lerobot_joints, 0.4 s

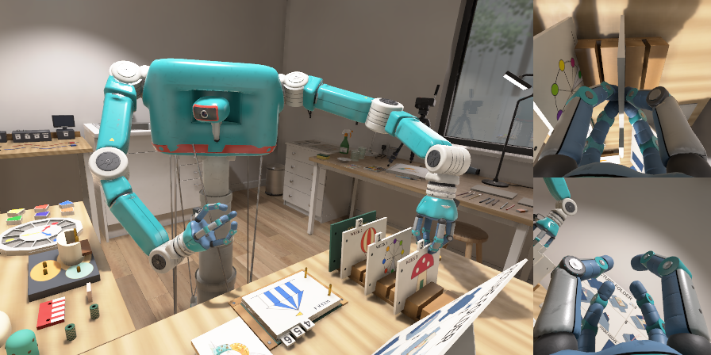R joints 43 12 -88 47 -129 -80 -93, 454 16 187, 32 70 64, 85 -52 14, 29, tips 0 -21 123, 22 0 123, 0 21 123, -21 0 123. L joints 54 62 -62 59 91 -66 -107, 549 493 132, 15 -10 -98, 36 93 -4, 4, tips 0 8 122, 10 0 122, 0 -10 122, -8 0 122. Torso joints 559. Base. Camera 1086 -28 477, -94 20 -29, 19 98 5
{"right_j1.pos": 42.9, "right_j2.pos": 11.8, "right_j3.pos": -87.5, "right_j4.pos": 46.8, "right_j5.pos": -129.0, "right_j6.pos": -80.3, "right_j7.pos": -92.6, "right_grip.pos": 23, "right_thumb_x.pos": 0.0, "right_thumb_y.pos": -21.3, "right_thumb_z.pos": 123.4, "right_index_x.pos": 21.6, "right_index_y.pos": 0.0, "right_index_z.pos": 123.1, "right_middle_x.pos": 0.0, "right_middle_y.pos": 21.4, "right_middle_z.pos": 123.4, "right_ring_x.pos": -20.9, "right_ring_y.pos": 0.0, "right_ring_z.pos": 122.6, "left_j1.pos": 53.5, "left_j2.pos": 62.3, "left_j3.pos": -62.1, "left_j4.pos": 58.7, "left_j5.pos": 91.3, "left_j6.pos": -66.0, "left_j7.pos": -107.0, "left_grip.pos": 3, "left_thumb_x.pos": 0.0, "left_thumb_y.pos": 7.8, "left_thumb_z.pos": 122.2, "left_index_x.pos": 9.5, "left_index_y.pos": 0.0, "left_index_z.pos": 122.4, "left_middle_x.pos": 0.0, "left_middle_y.pos": -9.7, "left_middle_z.pos": 122.2, "left_ring_x.pos": -8.3, "left_ring_y.pos": 0.0, "left_ring_z.pos": 122.2, "t1.pos": 558.6, "forward.pos": 0.0, "left.pos": 0.0, "turn_left.pos": 0.0}

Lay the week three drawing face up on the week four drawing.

{"right_j1.pos": 42.9, "right_j2.pos": 12.4, "right_j3.pos": -87.5, "right_j4.pos": 48.0, "right_j5.pos": -128.9, "right_j6.pos": -79.9, "right_j7.pos": -93.0, "right_grip.pos": 24, "right_thumb_x.pos": 0.0, "right_thumb_y.pos": -20.7, "right_thumb_z.pos": 123.0, "right_index_x.pos": 21.6, "right_index_y.pos": 0.0, "right_index_z.pos": 123.5, "right_middle_x.pos": 0.0, "right_middle_y.pos": 21.7, "right_middle_z.pos": 123.5, "right_ring_x.pos": -21.2, "right_ring_y.pos": 0.0, "right_ring_z.pos": 122.7, "left_j1.pos": 59.2, "left_j2.pos": 70.2, "left_j3.pos": -62.4, "left_j4.pos": 68.8, "left_j5.pos": 93.8, "left_j6.pos": -72.3, "left_j7.pos": -101.5, "left_grip.pos": 0, "left_thumb_x.pos": 0.0, "left_thumb_y.pos": -11.9, "left_thumb_z.pos": 108.1, "left_index_x.pos": -19.4, "left_index_y.pos": 0.0, "left_index_z.pos": 99.3, "left_middle_x.pos": 0.0, "left_middle_y.pos": 18.4, "left_middle_z.pos": 100.0, "left_ring_x.pos": 18.6, "left_ring_y.pos": 0.0, "left_ring_z.pos": 100.3, "t1.pos": 556.9, "forward.pos": 0.0, "left.pos": 0.0, "turn_left.pos": 0.0}
